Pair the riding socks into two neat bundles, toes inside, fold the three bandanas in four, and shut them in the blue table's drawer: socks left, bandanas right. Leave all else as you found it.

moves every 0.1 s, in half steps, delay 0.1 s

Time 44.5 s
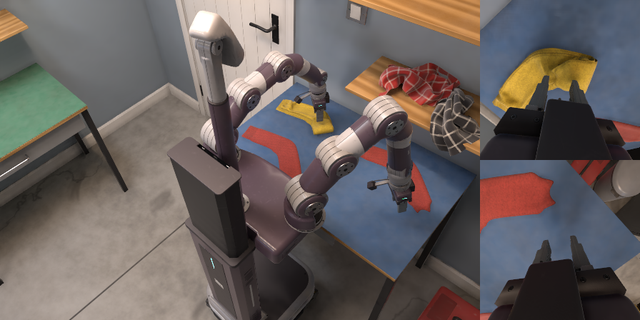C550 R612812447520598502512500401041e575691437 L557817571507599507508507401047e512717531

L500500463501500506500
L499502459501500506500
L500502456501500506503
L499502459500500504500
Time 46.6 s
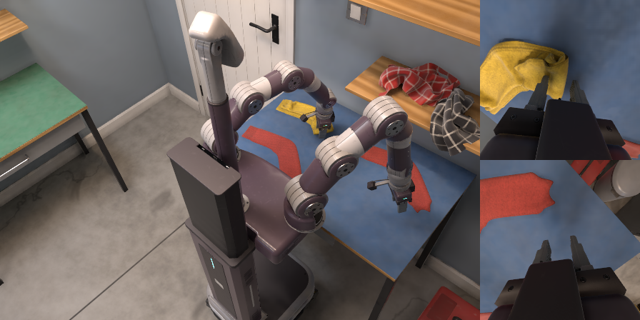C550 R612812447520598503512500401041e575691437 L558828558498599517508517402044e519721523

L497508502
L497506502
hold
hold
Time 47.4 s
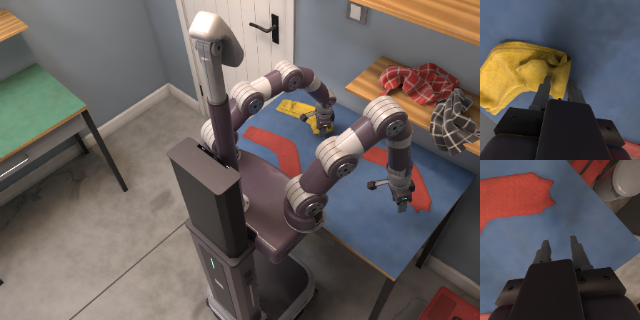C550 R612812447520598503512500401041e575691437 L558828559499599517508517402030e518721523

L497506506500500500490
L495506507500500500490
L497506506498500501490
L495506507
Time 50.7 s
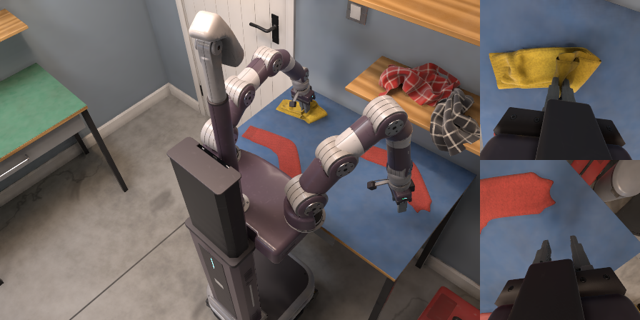C550 R612812447520598503512500401041e575691437 L543820587514598512577497436008e503717540

L492524509492480507500
L494518506496486505500
L495514503498490504500
hold
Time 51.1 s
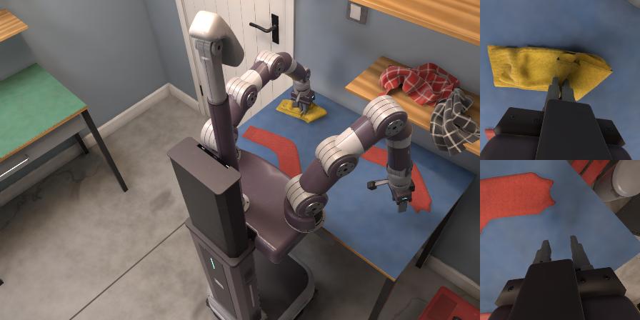C550 R612812447520598503512500401041e575691437 L542825589508599509584498445008e504723542

hold
hold
L497500499500500500496
L497500502500500500514
L493498504501500502500
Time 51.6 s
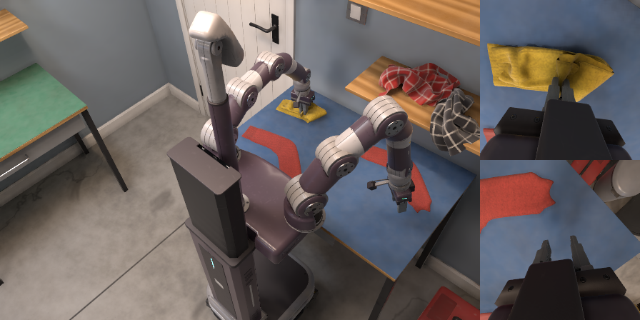C550 R612812447520598503512500401041e575691437 L542825589508599509584498446007e504723542

L487496505501502502524
L483494510503502501500
L479492512503500501521
L476488514
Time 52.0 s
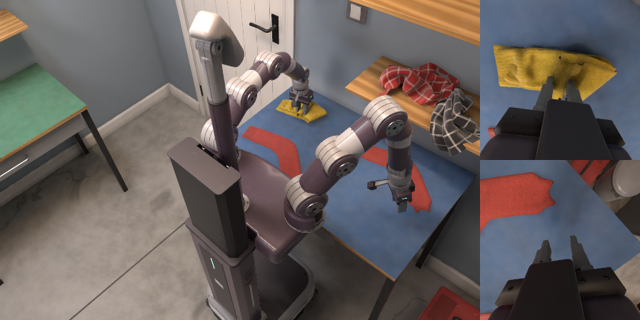C550 R612812447520598502512500401041e575691437 L539824591508599510584499445034e503722543

L471486517502500499500
L469484514500500496500
L467482507499500494505
L468482505498500497500
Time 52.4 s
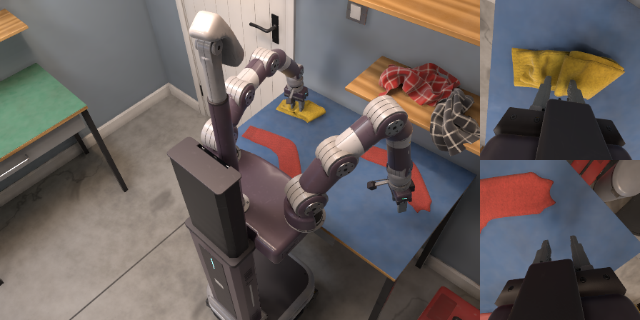C550 R612812447520598502512500401041e575691437 L534822594509599511584498445034e499719544

L470482508498500497500
L475490512495500496500
L476496518494500497504
L477500520495500499500
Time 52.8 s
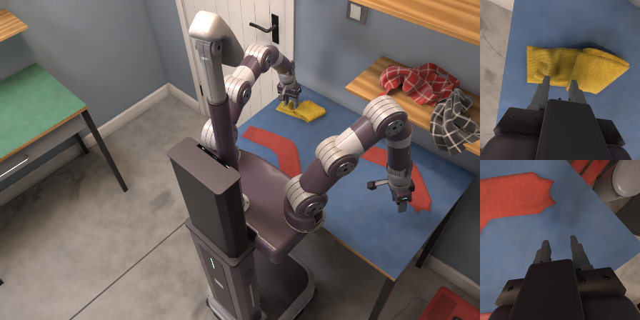C550 R612812447520598503512500401041e575691437 L528819596512599508583494445039e494716546

L475500521496500498500
L475502521496500498500
L476502523495500499504
L476504523495500499500
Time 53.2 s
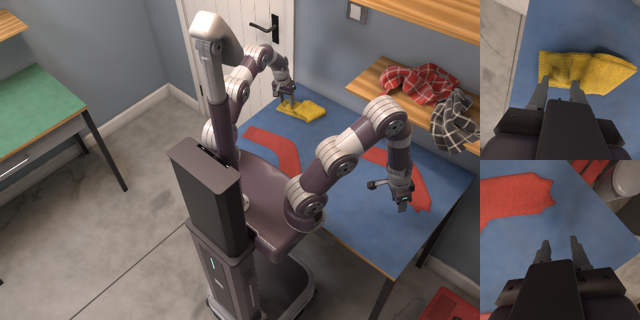C550 R612812447520598503512500401041e575691437 L522819601514599504583490446047e490720550

L479504519496500498500
L483504514497500499500
L490502510
L495502503500500500500
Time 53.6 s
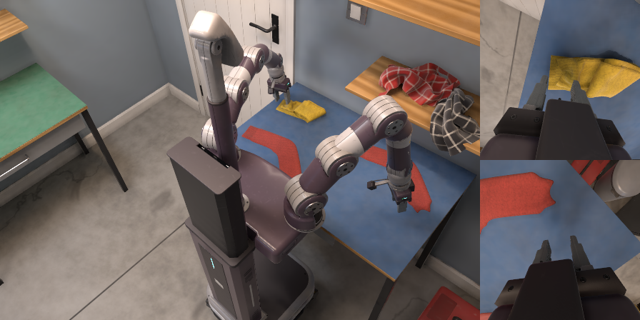C550 R612812448520598502512500401041e575691437 L518821605515599500583488446047e488723553

L498498501
hold
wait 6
L499506498500500500503
L498520497
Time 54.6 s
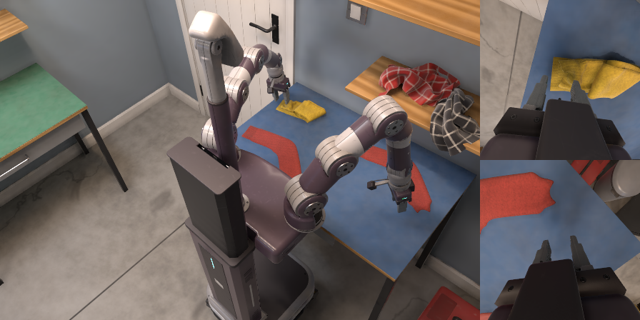C550 R612812448520598502512500401041e575691437 L518821606515599501583488446047e488724553

L498530497500500500496
L499530498
L499520498
L499508498
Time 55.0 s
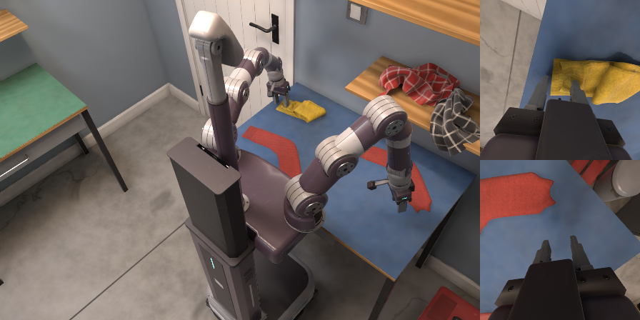C550 R612812448520598502512500401041e575691437 L518827605515599500583488446045e488728555

L499502498
L499504498
hold
hold
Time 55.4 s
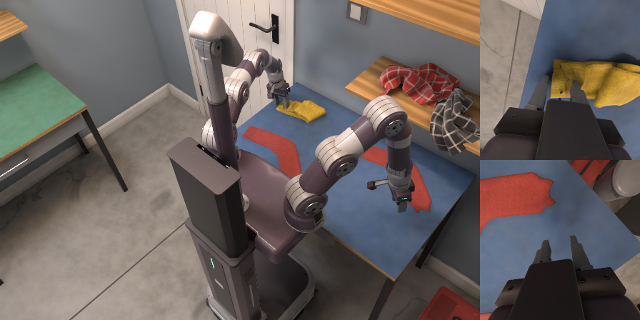C550 R612812447520598503512500401041e575691437 L518828605515599501583488446045e488728555

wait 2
L501504497499500498493
L504504495
L508506493499500498487
L508504493
